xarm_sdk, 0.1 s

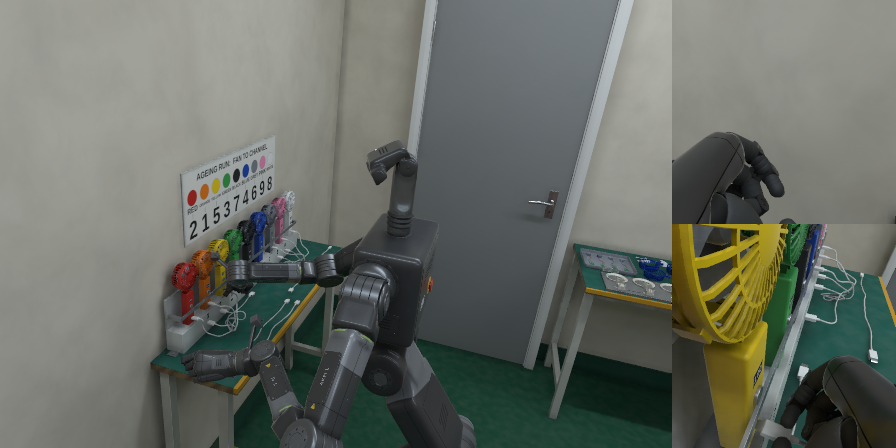R 608 -199 89, 48 -4 -88, -5 -100 2, 2, tips 18 34 106, 19 57 108, 7 43 68, -10 42 60, -21 41 54. L 435 262 161, 68 -32 -67, -65 -68 -34, 9, tips 17 -30 107, 18 -65 108, 7 -44 74, -10 -40 66, -21 -39 59. Base. Camera -201 1160 1023, 28 -88 -38, -94 -33 7
right.set_servo_cartesian([607.9, -199.3, 88.5, 179.0, -28.5, -2.5])
right.set_gripper_position(14)
right.move_thumb(17.9, 33.9, 106.1)
right.move_index(18.5, 57.4, 108.0)
right.move_middle(6.6, 43.4, 67.8)
right.move_ring(-10.1, 42.0, 59.9)
right.move_little(-21.2, 40.7, 54.3)
left.set_servo_cartesian([435.4, 261.5, 161.3, -152.9, -41.6, -62.8])
left.set_gripper_position(84)
left.move_thumb(17.2, -29.8, 106.5)
left.move_index(17.9, -64.7, 107.5)
left.move_middle(6.6, -43.7, 73.7)
left.move_ring(-10.0, -39.9, 66.1)
left.move_little(-21.3, -38.8, 59.4)
base.move(0.0, 0.0, 0.0)

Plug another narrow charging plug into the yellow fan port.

right.set_servo_cartesian([607.8, -199.4, 93.1, 179.0, -28.5, -2.5])
right.set_gripper_position(0)
right.move_thumb(17.8, 34.9, 105.2)
right.move_index(19.1, 54.2, 106.2)
right.move_middle(6.6, 43.5, 68.0)
right.move_ring(-10.2, 41.9, 59.1)
right.move_little(-21.4, 40.8, 53.7)
left.set_servo_cartesian([435.6, 261.5, 161.2, -152.9, -41.6, -62.8])
left.set_gripper_position(81)
left.move_index(17.8, -64.5, 107.4)
left.move_middle(6.6, -43.7, 73.8)
left.move_ring(-10.1, -40.0, 66.3)
left.move_little(-21.0, -38.9, 59.4)
